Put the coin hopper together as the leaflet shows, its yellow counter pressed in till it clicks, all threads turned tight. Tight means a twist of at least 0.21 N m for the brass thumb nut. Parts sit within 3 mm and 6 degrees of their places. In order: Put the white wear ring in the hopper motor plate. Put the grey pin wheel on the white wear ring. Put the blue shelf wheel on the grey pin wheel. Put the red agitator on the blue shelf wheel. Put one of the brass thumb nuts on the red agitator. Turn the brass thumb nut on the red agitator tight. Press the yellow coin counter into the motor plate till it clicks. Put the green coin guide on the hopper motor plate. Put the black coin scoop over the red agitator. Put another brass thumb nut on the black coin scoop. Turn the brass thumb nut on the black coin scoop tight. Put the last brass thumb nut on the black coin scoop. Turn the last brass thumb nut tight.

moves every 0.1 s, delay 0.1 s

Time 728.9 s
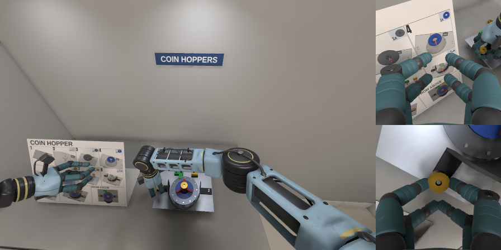C539 R464651322500600500548500412021t518482630i519520630m481505626r481495626e536580301 L408610318546557568583500444018t518517630i519483631m481483631r481517631e376546211

R500499501500514500500r500536467
R500499502501520500500
R500499502501521500500
R500499501501516500500
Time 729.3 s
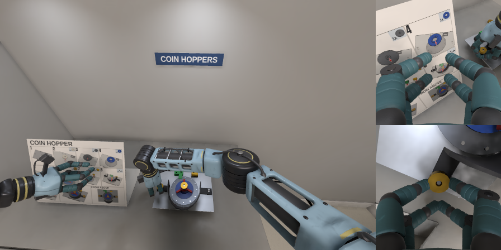C539 R463651323500600499537499407020t517483629i519520630m481504626r481495626e535581301 L408610318546557568583500444018t518517630i519483631m481483631r481517631e375546211

hold
hold
hold
hold
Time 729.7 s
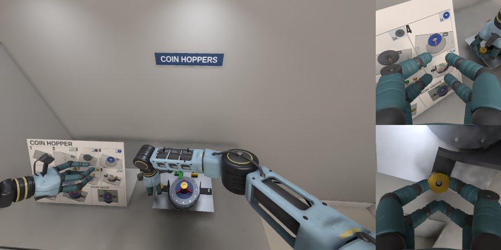C539 R463651323500600500525500403021t517483629i519520630m481504626r481495626e535581300 L408610318546557568583500444018t518517630i519483631m481483631r481517631e375546211

Rt501519492i500468484m500479486r500521486
Rt501500500i500501500m500499500r500499500
Rt500498500i500502500m500502500r500498500
Rt500496500i500504500m500504500r500496500
Rt500495500i500505500m500512502r500490502
Rt501493501i500506500m500514503r500487503
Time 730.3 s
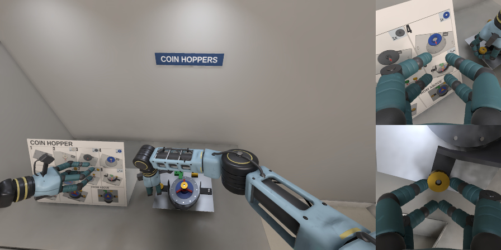C539 R463651323500600500524500403028t517479630i519523631m481508626r481492626e535581300 L408610318546557568583500444018t518517630i519483631m481483631r481517631e376546211

Rt501496501i500502500m500514504r500487504
Rt501499501m500510503r500490503
Rm500507502r500493502
hold
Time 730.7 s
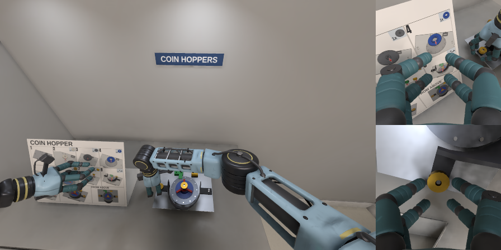C539 R463651323500600500523500403036t518474631i519526631m481522630r481478630e535581300 L408610318546557568583500444018t518517630i519483631m481483631r481517631e376546211

Rt501500500
hold
Rm500501500
hold
R501497499r500499500
R501488499e500491503
R503476500t500497500i500502500m500503500r500497500
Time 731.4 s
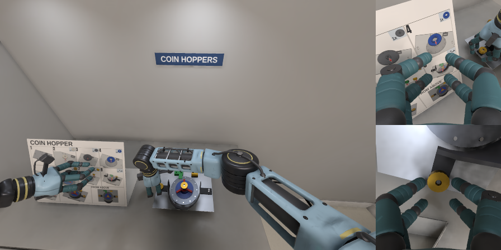C539 R463651323500600500523500403035t519475631i519526631m481525631r481475631e535581301 L408610318546557568583500444018t518517630i519483631m481483631r481517631e376546211

R508463504500504500500
R516455508500509500500
R529456514500520500500
R540462521500532500500
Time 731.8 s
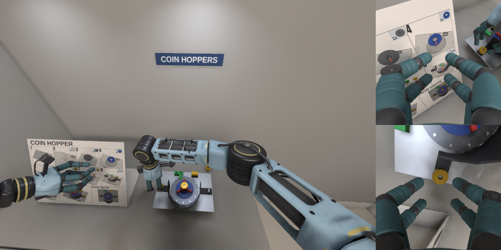C539 R466639325500600501517501401039t519472631i519528631m481528631r481473631e539576304 L408610318546557568583500444018t518517630i519483631m481483631r481517631e376546211

R550473527499542500500
R555482530499549500500
R557490531499553500500e542497504
R556496530500555499500e540497501
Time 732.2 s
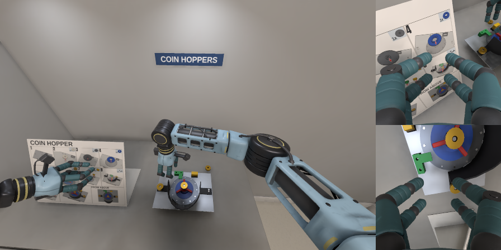C539 R482630334499600500468500405040t519472631i519528631m481528631r481472631e552573307 L408610318546557568583500444018t518517630i519483631m481483631r481517631e375546211

R555499530500555499500
R555500529500555500500
R556502530500555500500
R556505530500555500500
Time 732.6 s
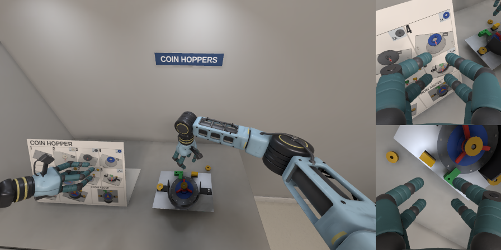C539 R501629345499600500417500444040t519472631i519528631m481528631r481472631e566572307 L407610318546557568583500444018t518517630i519483631m481483631r481517631e375546211

R556511530500553500500
R554518529500551500500
R550528526500545499500
R543538522500538499500e508511494
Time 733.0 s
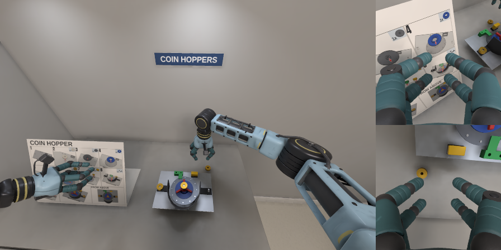C539 R519633355499600500400499503040t519472631i519528631m481528631r481472631e576574305 L407610318546557568583500444018t518517630i519483631m481483631r481517631e375546211

R531545516500525499500
R520548510501513500500
R510544504
R504536501
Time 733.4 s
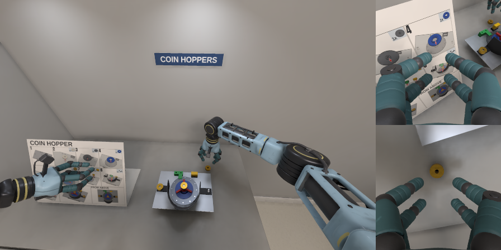C539 R529649361500600499405500532040t519472631i519528631m481528631r481472631e577579303 L407610318546557568583500444018t518517630i519483631m481483631r481517631e375546211

R501523499
hold
hold
hold
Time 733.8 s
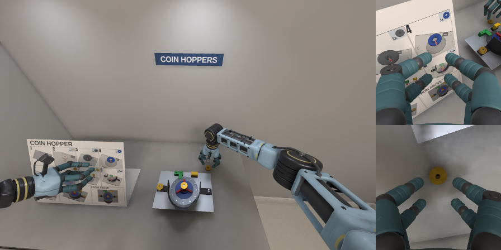C539 R530656361500600500405500532040t519472631i519528631m481528631r481472631e575583302 L407610318546557568583500444018t518517630i519483631m481483631r481517631e375546211

hold
R501507499
R502515500
R502518500
R501515499
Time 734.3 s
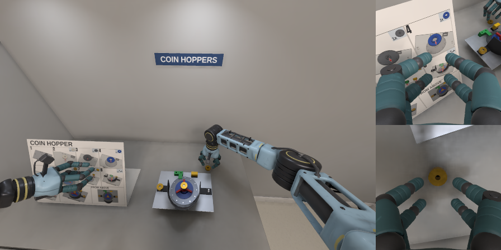C539 R530659361500600500405500532040t519472631i519528631m481528631r481472631e574584302 L407610318546557568583500444018t518517630i519483631m481483631r481517631e375546211

R501510499
R501506499t500506500i500495500m500494500r500506500
Rt500512500i500489500m500488500r500512500
R501502499i500489500m500488500
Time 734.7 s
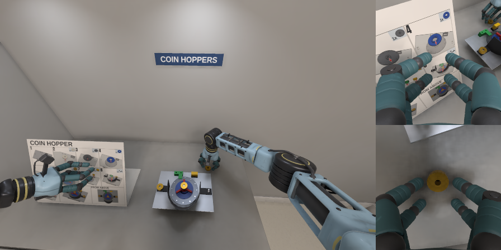C539 R530663362500600500405500532038t519473631i519527631m481527631r481473631e572586301 L407610318546557568583500444018t518517630i519483631m481483631r481517631e375546211

Rt500501500i500498500m500497500r500502500
Rt500502499i500494498m500495498r500505498
Rt500507497i500488496m500491496r500510496
Rt500510497i500485495m500487495r500513495
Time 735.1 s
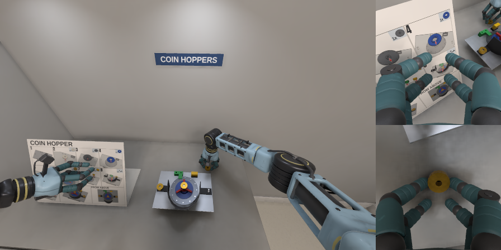C539 R530664362500600500405500532026t519479631i519521631m481518631r481481631e572586301 L407610318546557568583500444018t518517630i519483631m481483631r481517631e375546211

Rt500509497
Rt500511496i500484494m500492497r500508497
hold
Rt500511497
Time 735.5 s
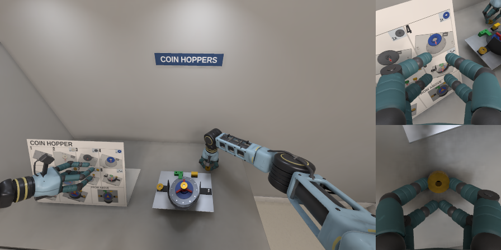C539 R530664362500600500405500532023t519481630i519520630m481507627r481493626e572586301 L407610318546557568583500444018t518517630i519483631m481483631r481517631e375546211

hold
hold
R501487497
R501474493500502500500
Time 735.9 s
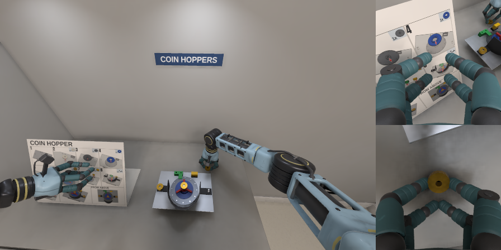C539 R530664362500600500405500532022t519481631i519520630m481507626r481494626e572586301 L407610318546557568583500444018t518517630i519483631m481483631r481517631e375546211

R501463482500513500500e525486500
R501460470500527500500
R500465457499541500500
R500473449499551500500
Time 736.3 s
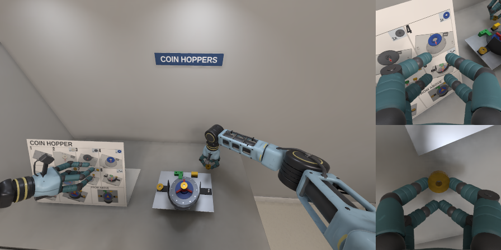C539 R530654357500600501410500544022t519481631i519520630m481507626r481494626e580582300 L407610317546557568583500444018t518517630i519483631m481483631r481517631e375546211

R500481445499556500500
R500486443499558500500
R500489443499556500500e525504483
R499492444499551500500e521504484
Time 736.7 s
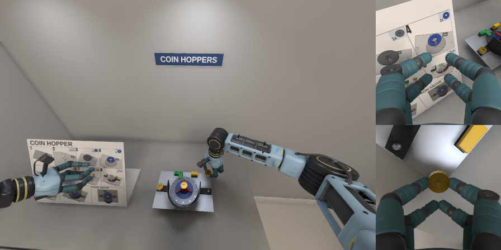C539 R529646339500600501452499588022t519481631i519520630m481507626r481494626e591582295 L407610318546557568583500444018t518517630i519483631m481483631r481517631e375546211

R499500453499539500500e516505486
R500507464499527500500
R500508478499515500500
hold
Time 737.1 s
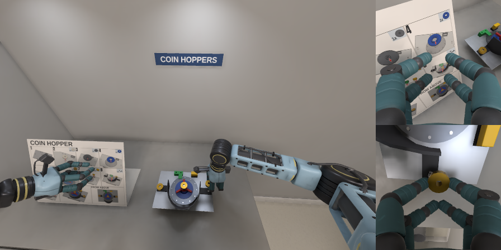C539 R528645323500600501500499600022t519481631i519520630m481507626r481494626e597584290 L407610318546557568583500444018t518517630i519483631m481483631r481517631e375546211

hold
hold
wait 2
R501502499500500501500
R501504499500500502500
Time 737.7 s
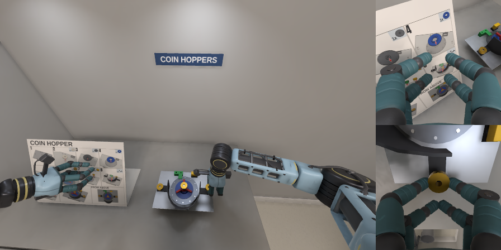C539 R528647321500600500506500600022t519481631i519520630m481507627r481494626e598585289 L407610318546557568583500444018t518517630i519483631m481483631r481517631e375546211

R501506499
R501506499
R501506499
R501507499
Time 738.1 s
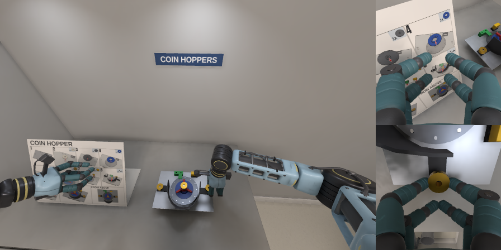C539 R528648321499600500506500600022t519481631i519520630m481507627r481494626e598585289 L407610318546557568583500444018t518517630i519483631m481483631r481517631e375546211

R501507499
hold
R500502499
hold
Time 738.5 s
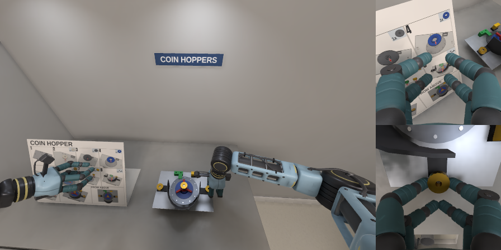C539 R528650321499600500506500600022t519481631i519520630m481507627r481494626e598586289 L407610318546557568583500444018t518517630i519483631m481483631r481517631e375546211

hold
R501500499
hold
hold
hold
R501500499
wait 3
Rt500508497i500487496m500497499r500502499
Rt500503499i500495499m500499500r500501500
Rt500499500i500501500m500501500r500499500
Rt500497500i500503500m500503500r500497500
Rt500496500i500504500m500505500r500495500
Rm500504500r500496500
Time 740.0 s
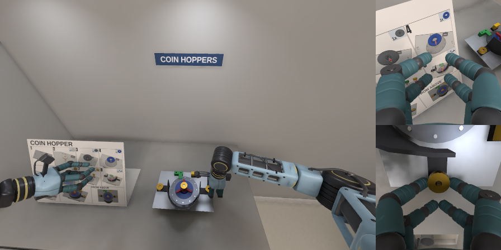C539 R529650321499600500506500600027t519479631i519522631m481509627r481492627e598586288 L407610318546557568583500444018t518517630i519483631m481483631r481517631e375546211

Rm500507501r500493501
Ri500499500m500509503r500491503
R500499498i500499500m500510503r500490503
R500498490m500508503r500491503
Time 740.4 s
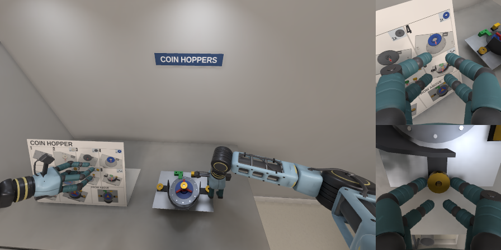C539 R529651321499600500506500600031t519476631i519524631m481516628r481484628e598586288 L407610318546557568583500444018t518517630i519483631m481483631r481517631e375546211

R501498481m500506502
R514498484500500499500i500500501
R528499493i500495500
R524500509i500489498
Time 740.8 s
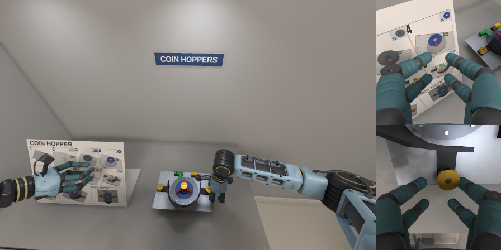C539 R531650316499600500506500600040t519476631i519533632m481523631r481477630e600586286 L407611317546557568583500444018t518517630i519483631m481483631r481517631e375546211

R507500523i500490498
R481500528i500497499
R462500523
R459499506i500502500r500499500
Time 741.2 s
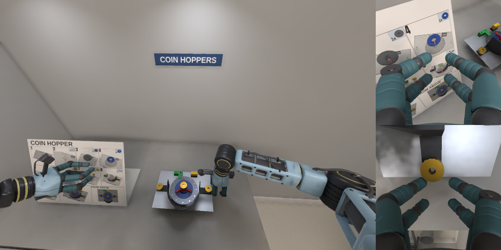C539 R531650324500600499506501600032t519474631i519522631m481523631r481477631e599585288 L407610318546557568583500444018t518517630i519483631m481483631r481517631e374546212

R468498490
R494499476t500509499e505500497
R520500469501500501500t500503500
R539500477t500501500
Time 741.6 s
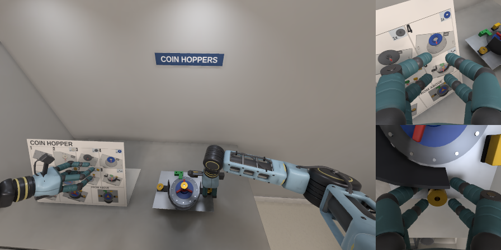C539 R524650320500600500506500600031t519477631i519524631m481523631r481476631e593588291 L407611318546557568583499444018t518517630i519483631m481483631r481517631e376546211

R545500492t500499500
R532500508i500491499
R509500523i500489499
R480500527i500496500
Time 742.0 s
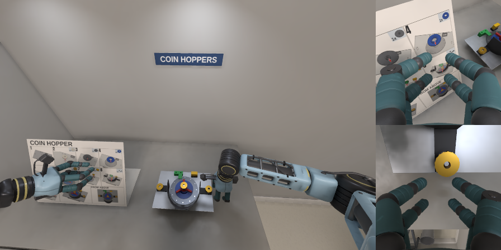C539 R535650319499600500505500600033t519476631i519526631m481523631r481476631e603584285 L407610318546557568583500444018t518517630i519483631m481483631r481517631e375546211

R461500522i500499500
R459499505
R468498490i500501500
R494499477t500509499
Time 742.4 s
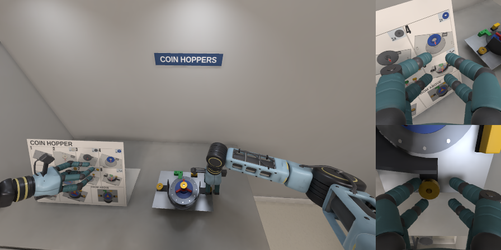C539 R524650325500600500505500600035t518472631i519523631m481523631r481476631e594587291 L407610318546557568583500444018t518517630i519483631m481483631r481517631e375546212

R520500470t500503500r500500501e524494485
R539500477t500501500
R545500491t500499500
R531501508i500491499
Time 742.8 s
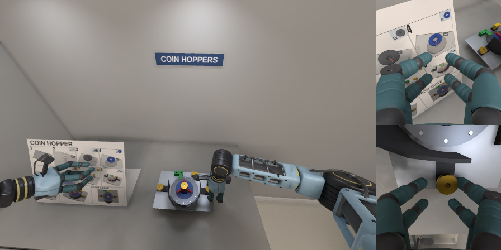C539 R530650317499600501505499600040t519477631i519533632m481523631r481476631e599586287 L408610318546557568583500444018t518517630i519483631m481483631r481517631e376546211

R509500523i500490499
R481499527i500497499
R461499522i500499500
R459499505
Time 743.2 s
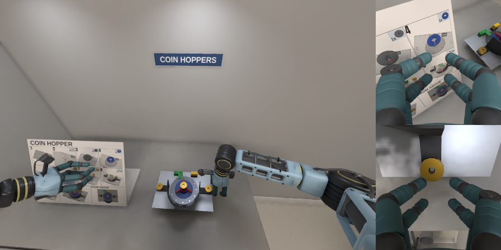C539 R531650324499600499505501600033t518474631i519523631m481523631r481476632e600585288 L407610318546557568583500444018t518517630i519483631m481483631r481517631e375546212

R468498490i500501500
R494500477t501509499
R520500470t500503500e524494485
R539500477t500501500
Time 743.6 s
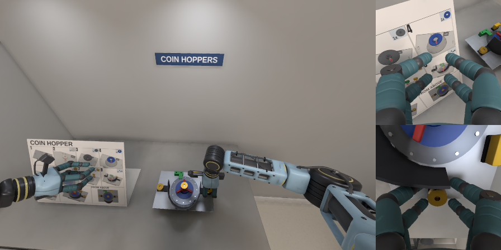C539 R524650320500600500505500600032t519476631i519524631m481523631r481476632e593588291 L407611318546557568583499444018t518517630i519483631m481483631r481517631e376546211

R545500491
R531501508i500491499
R508500523i500490499
R480500528i500496499
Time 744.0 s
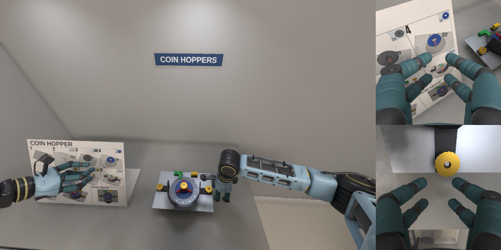C539 R534650319499600500506500600033t519476631i519526631m481523631r481476632e603584285 L407610318546557568583500444018t518517630i519483631m481483631r481517631e375546211

R461500523i500499500
R459499505
R468498489
R494499476t501509498
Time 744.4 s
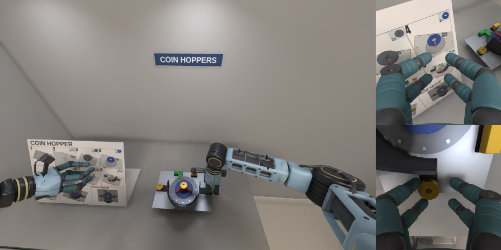C539 R524650325500600500505500600036t518472632i519524631m481523631r481476632e594587291 L407610318546557568583500444018t518517630i519483631m481483631r481517631e375546212

R520500470t500503499
R539500478t500501500e535488479
R545500491t500499500
R532501508
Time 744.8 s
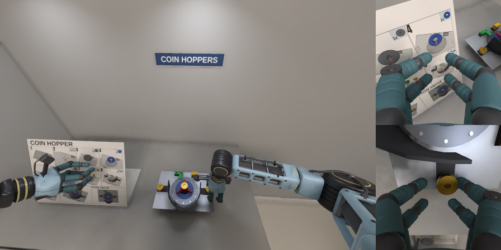C539 R530650317499600501505499600040t519477631i519533632m481523631r481476632e599587287 L408611318546557568583500444018t518517630i519483631m481483631r481517631e375546211

R509500523t500499500i500490498
R481499528i500497499
R461499522
R459499505
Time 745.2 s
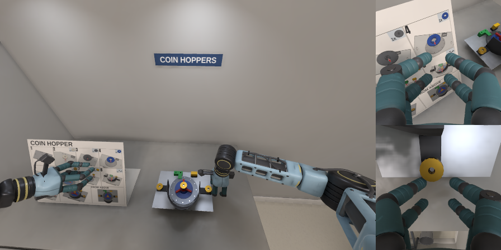C539 R531651324499600499505501600033t518474631i519523631m481523631r481476632e600585288 L407610318546557568583500444018t518517630i519483631m481483631r481517631e375546212

R467498489t501507499
R494500476t501509499
R520500470t500503500
R539500478e535488479
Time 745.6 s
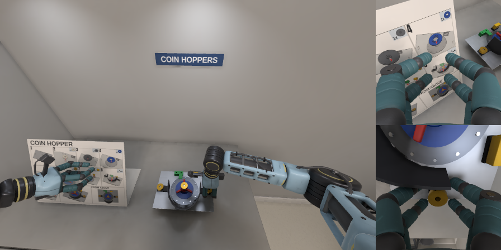C539 R524650320500600500505500600031t519476631i519524631m481523631r481476632e593588291 L407611318546557568583499444018t518517630i519483631m481483631r481517631e376546211

R545500491t500499500
R532501508i500491499
R509500523i500490499
R480499528i500497499
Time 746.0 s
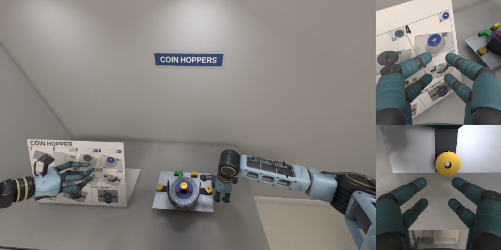C539 R535651319499600500506500600033t519476631i519526631m481523631r481476632e603584285 L407610318546557568583500444018t518517630i519483631m481483631r481517631e374546211

R461499523i500499500
R459499505
R468498489t500507499
R494500476t500509499
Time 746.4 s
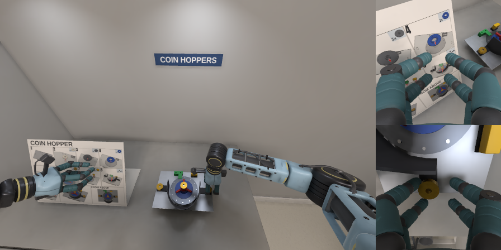C539 R524651325500600500505500600036t519472631i519524631m481523631r481476632e594587291 L407611318546557568583500444018t518517630i519483631m481483631r481517631e375546212

R520500470t500503500
R539500478
R545500491t500499500e533485480
R532501508
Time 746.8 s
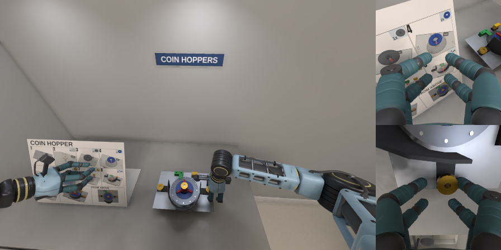C539 R530650317499600501505499600040t519477631i519533632m481523631r481476632e599587287 L408611317546557568583500444018t518517630i519483631m481483631r481517631e375546211

R509500523i500490498
R480499528i500497499
R461499523i500499500
R459499505
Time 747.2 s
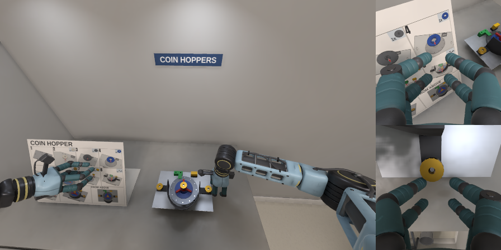C539 R531651324499600499505501600033t518474631i519523631m481523631r481476632e600585288 L407610318546557568583500444018t518517630i519483631m481483631r481517631e375546212

R468498489t501507499
R494500476t501510499
R520500470t500503499
R539500478t500501500
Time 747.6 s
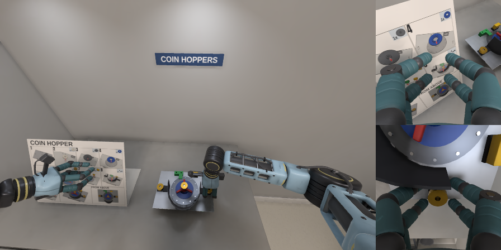C539 R524651320500600500505500600031t519477631i519524631m481523631r481476632e593588291 L407611318546557568583499444018t518517630i519483631m481483631r481517631e376546211

R543500491t500499500
R522501503e512491495
R493500512i500490498
R481499513i500497499
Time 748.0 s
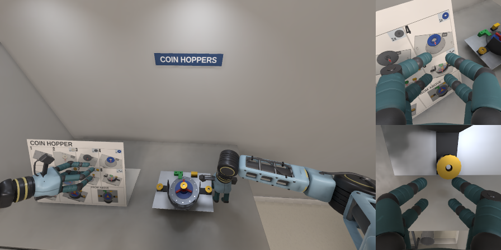C539 R533651318499600500505500600033t519476631i519526631m481523631r481476632e602585285 L407610318546557568583500444018t518517630i519483631m481483631r481517631e374546211

hold
R494499503
hold
hold
